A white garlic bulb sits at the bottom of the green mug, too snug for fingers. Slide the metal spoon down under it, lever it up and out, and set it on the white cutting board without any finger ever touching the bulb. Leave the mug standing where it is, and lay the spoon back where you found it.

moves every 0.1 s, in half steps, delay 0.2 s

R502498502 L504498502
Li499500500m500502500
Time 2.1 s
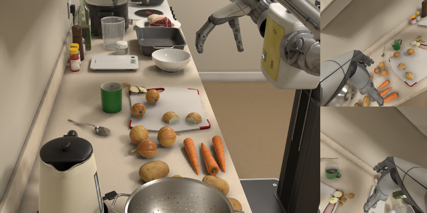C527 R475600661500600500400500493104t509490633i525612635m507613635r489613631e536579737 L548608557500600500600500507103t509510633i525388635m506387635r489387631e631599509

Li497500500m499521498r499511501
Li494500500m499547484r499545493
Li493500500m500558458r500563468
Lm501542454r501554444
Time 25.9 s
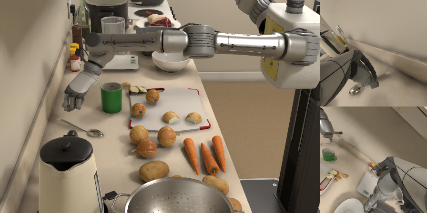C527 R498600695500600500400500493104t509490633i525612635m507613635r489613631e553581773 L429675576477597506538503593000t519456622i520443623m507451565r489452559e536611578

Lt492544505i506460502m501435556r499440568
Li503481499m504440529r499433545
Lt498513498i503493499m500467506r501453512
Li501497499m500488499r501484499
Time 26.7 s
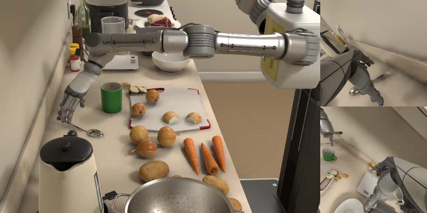C527 R498600695500600500400500493104t509490633i525612635m507613635r489613631e553581773 L429675576477597506538503593103t509510633i524391636m507388635r489392632e536611578

L498500498498502504500t502489500m500511500r500508500
L496502498496502506500t502490500i501505499m500511500r500508500
L494504498496502508500t502490500i501507500m500511500r500510500
L494504496498502508500t502489500i500510500m500511500r500511500
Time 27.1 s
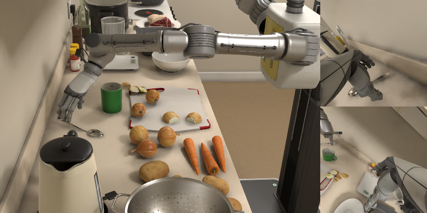C527 R498600695500600500400500493104t509490633i525612635m507613635r489613631e553581773 L428675576475597506538504592085t510500634i524399636m507399635r489399631e536611578

L496504496498502506500t502489500i500511500m500511500r500511500
L496502498498502506500t502489500i500511500m500511500r500511500
L498500500t502490500i500511500m500511500r500511500
Lt501491500i500511500m500511500r500511500
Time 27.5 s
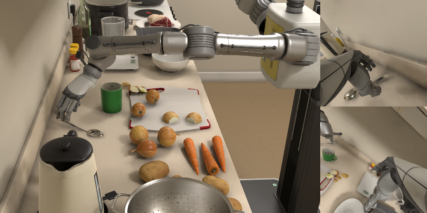C527 R498600695500600500400500493104t509490633i525612635m507613635r489613631e553581773 L426676575470595504539509591057t513485634i525410635m506414635r489413631e535612578

Lt501492500i500511500m500504500r500505500
L504498498t501493500i500505500m500505500r500505500
Lt500498500i500505500
Lt500498500i500504500
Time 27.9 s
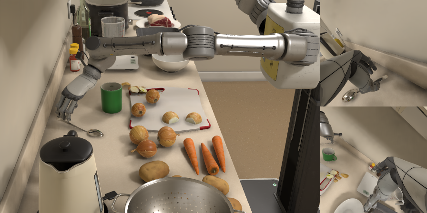C527 R498600695500600500400500493104t509490633i525612635m507613635r489613631e553581773 L425676575469595504540510591032t515474634i525424635m506427635r489426631e535612578

Li500503500m500500499
L504502500t500494499i499504499m500501500r500503500
L504510500498500502500t500499500i500502500m500502500
L504518498i500500501m500500501
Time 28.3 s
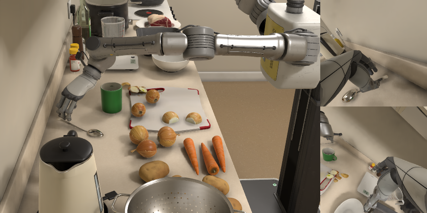C527 R498600695500600500400500493104t509490633i525612635m507613635r489613631e553581773 L425676575469595504540510591025t515470634i525429635m506429635r489429631e535612578

L504524498t500497500i500502500
L504524498t500501501i500501500m500501500
L504520500t500501500i500502499m500501500
L504514500t500496499i500504499m500503499
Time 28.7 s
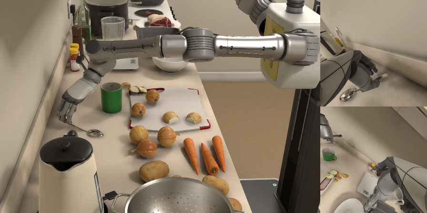C527 R498600695500600500400500493104t509490633i525612635m507613635r489613631e553581773 L425680575468595503540511591022t515468634i525430636m506430635r489431631e535615579

L504510500t500499500i500500501m500501500
L504506500t500496500i500501500
Lt500493498i500503499m500502499
Lt500501500i500499499m500500501
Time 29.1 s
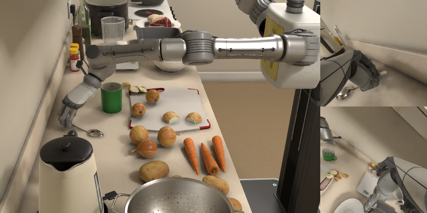C527 R498600695500600500400500493104t509490633i525612635m507613635r489613631e553581773 L424684575468595503540511591016t516466633i525434635m506432635r489431631e535617579

Lt500501501i500500501m500501501r500502500
Lt500500502i500502501m500504501r500505500
Lt500498501m500506500
Lt501495500i500506500m500506500r500505500
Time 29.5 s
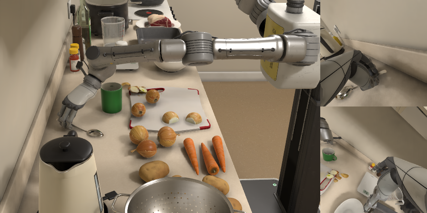C527 R498600695500600500400500493104t509490633i525612635m507613635r489613631e553581773 L424685575468595503540511591014t516464633i525434635m506432635r489432631e535617579

Lt501494500i500506500m500506500r500505500
Lt500499500i500504500m500506500r500505500
Lt501494498i499503498m500502498r500506500
Lt501487495i499505497m500502497
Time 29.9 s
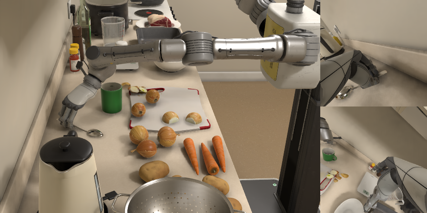C527 R498600695500600500400500493104t509490633i525612635m507613635r489613631e553581773 L424685575468595503540511591009t516463635i525437636m506438636r489437631e535617579

Lt502481493i499506497m500502497r500502499
Lt502483494i499508497r500502499
Lt501485495m500504499
Lt501486496
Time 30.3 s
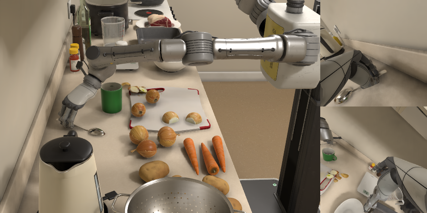C527 R498600695500600500400500493104t509490633i525612635m507613635r489613631e553581773 L424685575468595503540511591006t517462634i525438635m507439635r489442632e535617579

Lt501486496
Lt501486495
L506496500t501486495
L506492500t501486495
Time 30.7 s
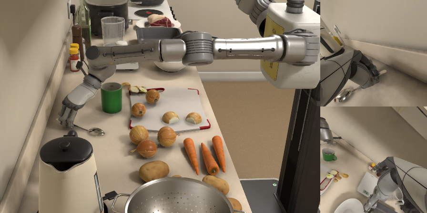C527 R498600695500600500400500493104t509490633i525612635m507613635r489613631e553581773 L424685575468595503540511591006t517461634i525438635m507439636r489441632e535617579

L504488498t501486495
L504484500t501486495r500503499
L504482500t501486495
L504480500t501486496
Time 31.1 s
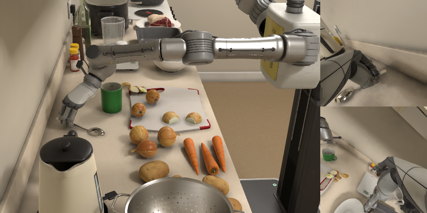C527 R498600695500600500400500493104t509490633i525612635m507613635r489613631e553581773 L424683575468595503540511591006t517461634i525438635m507439636r489441632e535617579

L506480500t501486496r500504498
L506486500t500492498
Lt500493497m500502499
Lt500493497i499505498
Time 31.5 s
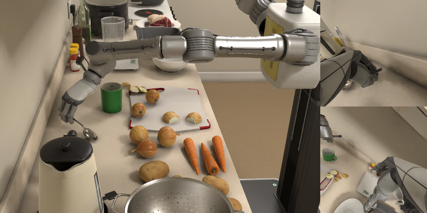C527 R498600695500600500400500493104t509490633i525612635m507613635r489613631e553581773 L425680575468595503540511591000t518453632i525442634m507443634r489444631e535614579

Lt500493497
Lt499506502i500498501m500499501r500499501
L506498500500502500500t499503502i500501501m500502501r500500501
L510500500500502498500t499502502i500502501
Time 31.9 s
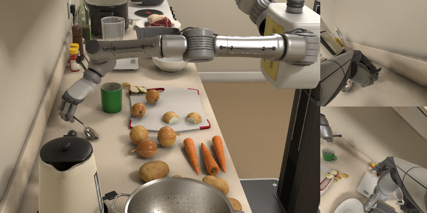C527 R498600695500600500400500493104t509490633i525612635m507613635r489613631e553581773 L425679575468595503540511591000t518452632i525442634m507443634r489445630e535614578

L518502500500502496500i500504500
L522504500500502494500i500501500
L526504502502502492500t500493498i499504498m500502499
L530506504502504490500t501488495i499506497m499504498
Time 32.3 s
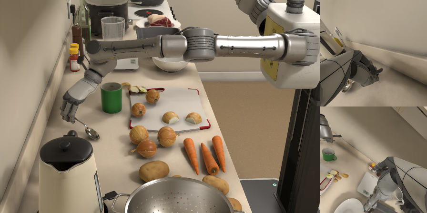C527 R498600695500600500400500493104t509490633i525612635m507613635r489613631e553581773 L426680575469595503541510591000t517456634i525442635m507445635r489445631e536613577

L530506502502504488500t501486495i499507497r500504500
L530508502500504488500t501488495
L530508502500504490500t501489496m500503499
L530508502502502490500t501489496r500498500
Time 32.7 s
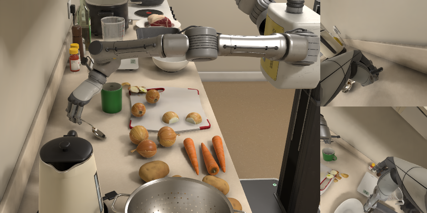C527 R498600695500600500400500493104t509490633i525612635m507613635r489613631e553581773 L432682576476597505544506590000t518453633i525444635m506446634r489445631e537611573

L528508502502502490500t501489496
L526508502502504490500t501489496
L522506502500502492500t501489496
L516506502500502494500t501489496
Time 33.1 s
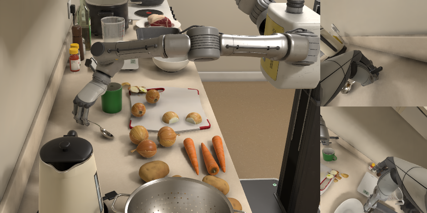C527 R498600695500600500400500493104t509490633i525612635m507613635r489613631e553581773 L437684576483598506546502589000t518453633i525444635m506446635r489446631e538610570

L508504502t501489496
L506502500t501490496r500499500
L504500500t500497498i499501499m500497500r500495500
Lt498510500i501491500m500489500r500488500
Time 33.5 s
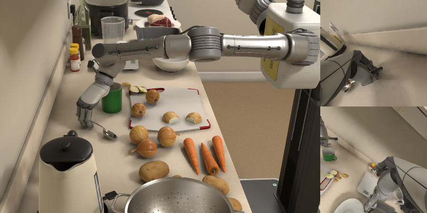C527 R498600695500600500400500493104t509490633i525612635m507613635r489613631e552581773 L441686577488599506547500588000t518453633i525443635m506446635r489445632e539610568

Lt497518501i500487501m500483502r500486500
Lt497518502i500486501m500486501r500491499
Lt498512501i499490501m500487501r500491500
Li499495500m500488500
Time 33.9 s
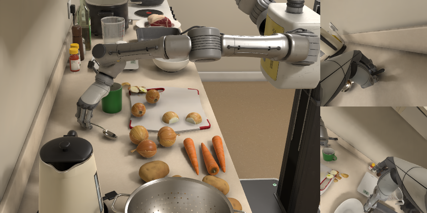C527 R498600695500600500400500493104t509490633i525612635m507613635r489613631e552581773 L441686577488599506547500588007t517461633i526436635m506438634r489435632e539610568

Lm500489501
Lm500492501
hold
Lm500498501
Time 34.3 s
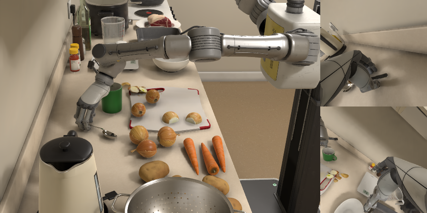C527 R498600695500600500400500493104t509490633i525612635m507613635r489613631e552581773 L441686577488599506547500588031t515472634i525427636m506424634r489426631e539610568

hold
Lm501500501
Lm501501501
Lm501502501
Lm500502501
Lm500502501
Lm499503500
hold
Lm500503500
Lt500501500i500498500m500501500r500498500
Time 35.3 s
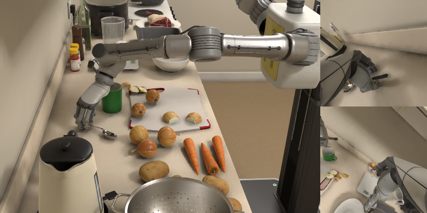C527 R498600695500600500400500493104t509490633i525612635m507613635r489613631e552581773 L441686577488599506547500588031t515473634i525427636m507424636r489426631e539610568

L504496500t499504500i500495500m500497500r500495500
L504492500t499508500i500492500m500491500r500492500
L502480500t498510500i500490500m500488500r500490500
L502470500t498511500i500489500m500488500r500489500
L504468500t498511500i500489500m500490500r500489500
L504472500t498511500i500489500m500490500r500489500
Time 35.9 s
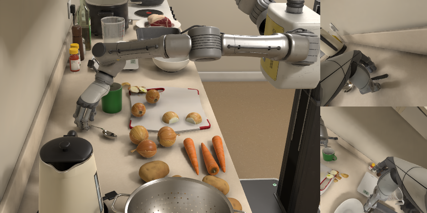C527 R498600695500600500400500493104t509490633i525612635m507613635r489613631e553581773 L441684577488599506548500588045t514480634i525419636m507418636r489418632e539609568

Lt498511500i500489500m500489500r500489500
L502494500t498511499i500489499m500489499r500489500
Lt498511499i500489499m500489499r500489500
Lt498511499i500489500m500489500r500489500
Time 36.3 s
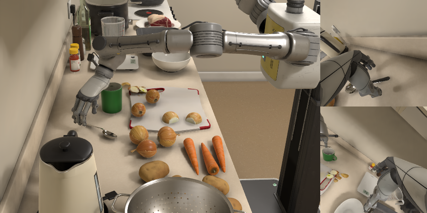C527 R498600695500600500400500493104t509490633i525612635m507613635r489613631e553581773 L441679577488599506547500588073t511493635i525404636m507404636r489404632e540606568

Lt498510499i500491500m500490500r500491500
Lr500494499
Li500498500
hold
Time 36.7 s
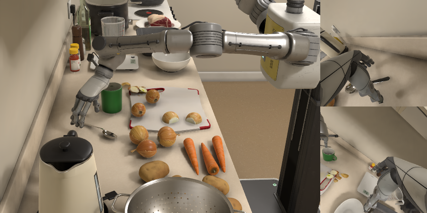C527 R498600695500600500400500493104t509490633i525612635m507613635r489613631e552581773 L441679577488599506547500588099t509506634i525390635m507392635r489391632e540606568

Li498499500m499511500r500503501
L504498500i495499499m498536492r499526499
Li493499499m499558468r499562477
Li494500499m501551452r500563449
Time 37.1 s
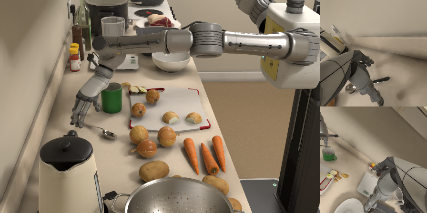C527 R498600695500600500400500493104t509490633i525612635m507613635r489613631e552581773 L441679577488599506547500588103t509510633i524388635m507390635r489388631e540606568

Lm502528459r502538444
hold
Lm500502492r501499488
Lm500500495r500500496
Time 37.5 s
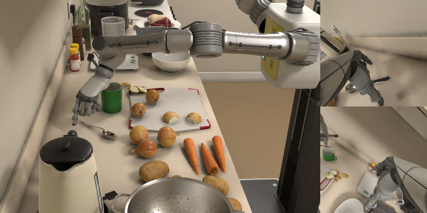C527 R498600695500600500400500493104t509490633i525612635m507613635r489613631e553581773 L441679577488599506547500588073t509510633i517388634m507453587r489457579e540606568

Lt501497501i500506502
L506498498t501493501i500510502
L510498494498502498500
L516500488498504496500
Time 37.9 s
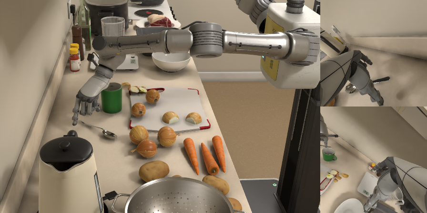C527 R498600695500600500400500493104t509490633i525612635m507613635r489613631e553581773 L441679577488599506547500588070t509509633i517391635m507453581r489457571e540606568

L520500484496506494500t501497500i500503500
L524502480496506494500t501497500i500503500
L524502478496506494500t501497500
L526502480494508494500t501497500i500503500
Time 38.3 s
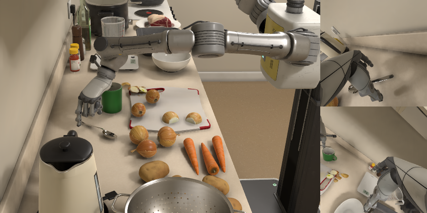C527 R498600695500600500400500493104t509490633i525612635m507613635r489613631e553581773 L444679574491600505550500586059t510502634i517399636m507453581r489457571e541605565

L526500480494508492500t501497500
L524500480496506492500t501497500i500503500
L524500478496506492500t501497500i500503500
L526502480496508494500t501497500i500503499
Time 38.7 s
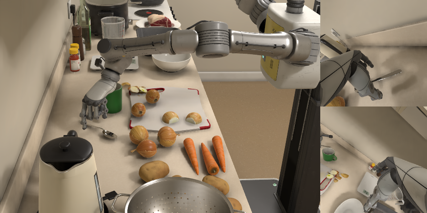C527 R498600695500600500400500493104t509490633i525612635m507613635r489613631e553581773 L449680570496600501555501584054t511498634i517403636m507453581r489457571e543603561

L526502480494508494500t501497500i500503498
L524500480494506492500t501496499i500504496
L524500480496506492500t501496498i500504495
L526502480496506494500t501496496i499504495
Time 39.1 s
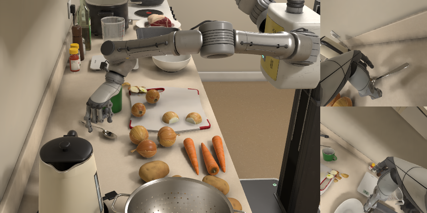C527 R498600695500600500400500493104t509490633i525612635m507613635r489613631e552581773 L454681565501600497560501580048t511494634i517407634m507453581r489457571e546602556

L526502480494508494500t501496495i499504495
L524502482494508492500t501496495i499505495
L522504484496506492500t501496495i500505495
L518506486498504494500t501495495i500504497
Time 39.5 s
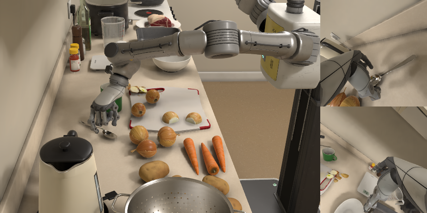C527 R498600695500600500400500493104t509490633i525612635m507613635r489613631e552581773 L459682561506600494564501577038t513488629i516413628m507453581r489457571e549600552

L512508490t501496495i501504498
L508512496498502498500t501497497i501504500
L504514500i501504500
L502514500t500497500i500505500
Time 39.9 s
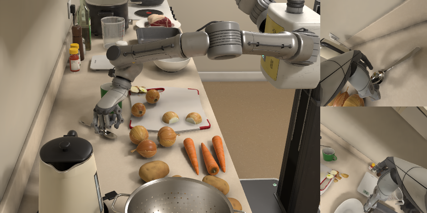C527 R498600695500600500400500493104t509490633i525612635m507613635r489613631e552581773 L462684558510599492566500575030t514483623i517419624m507453581r489457571e550600550

L502514500i500505500
L502510500t501496500i501505500
L502504500i501505500
L504498500i501505500
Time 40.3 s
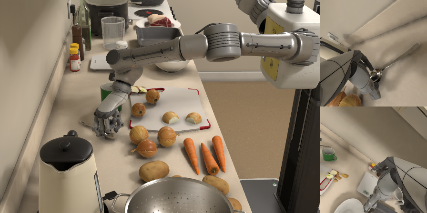C527 R498600695500600500400500493104t509490633i525612635m507613635r489613631e552581773 L463687558510599491566500575025t515480623i517424624m507453581r489457571e550602550

L504490502t501496500i500505500
L502480502t501495500i500505500
L498474504t500494499i500504498m500500499r500500499
L490476512t501495500i500497500m500500499r501500500
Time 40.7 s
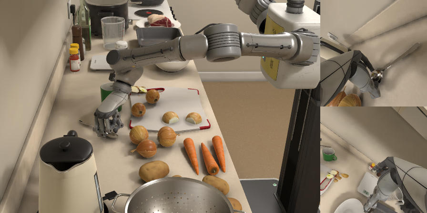C527 R498600695500600500400500493104t509490633i525612635m507613635r489613631e552581773 L463687558510599491566500575018t515476622i518431624m507453580r489457571e550602550

L480480522m500499500
L468486532m500500501r500500501
L459492541
L455494543
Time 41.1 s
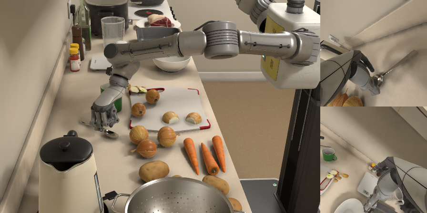C527 R498600695500600500400500493104t509490633i525612635m507613635r489613631e552581773 L459682561510599491566500575013t516470622i518429624m507453580r490457571e548601553

L457494543500500502500
L457494543
L459494541
L466500536
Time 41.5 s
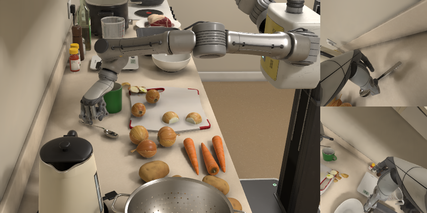C527 R498600695500600500400500493104t509490633i525612635m507613635r489613631e552581773 L449681570510599492566500575013t516470622i518428624m507453581r489457572e542605564

L474504526
L486506516
L496504506
L502502500
